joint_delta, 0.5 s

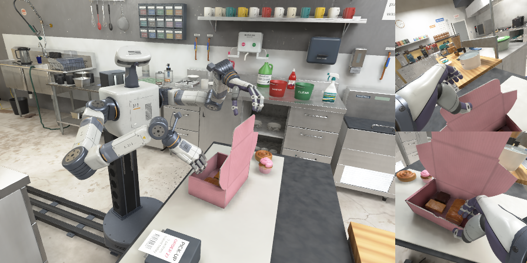R joints 68 42 -49 99 73 -73 44, 608 -122 989, -10 43 -90, 98 22 0, 36, tips 15 21 124, 21 72 125, 4 72 125, -12 73 122, -27 75 109. L joints 93 10 -49 68 43 -72 50, 737 -5 1220, 38 -38 -84, -91 -1 -41, 66, tips 15 -6 125, 21 -87 125, 4 -87 126, -13 -88 121, -27 -87 110. Torso joints 602. Camera 1129 -774 1484, -57 72 -39, 77 63 3

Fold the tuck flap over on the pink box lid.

R504486494498490498511501t500500500i500500500m500500499r500501500l500500500 L504490500470492514501501t500500500i500500500m500500500r500500500l499496499 T498
